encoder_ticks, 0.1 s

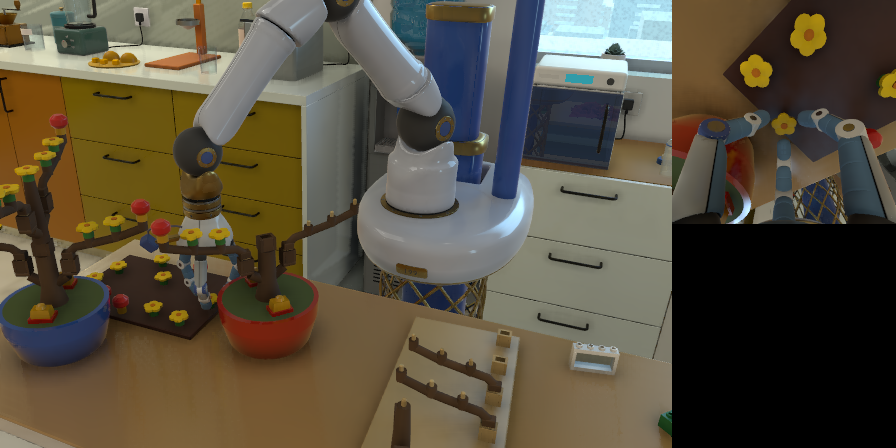R joints 31 37 -2 103 1 40 125, 454 -251 36, 0 0 -100, -93 -37 0, 37, tips 0 -27 146, 23 14 146, -23 13 147. Torso joints 504. Base. Camera 1198 289 585, -84 -35 -42, -39 92 1
2403,2467,2029,3222,2063,2503,3466,37,0,-27,146,23,14,146,-23,13,147,504,0,0,2048

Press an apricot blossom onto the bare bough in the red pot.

2402,2474,2028,3223,2064,2494,3466,37,0,-27,146,23,14,146,-23,13,146,504,0,0,2048
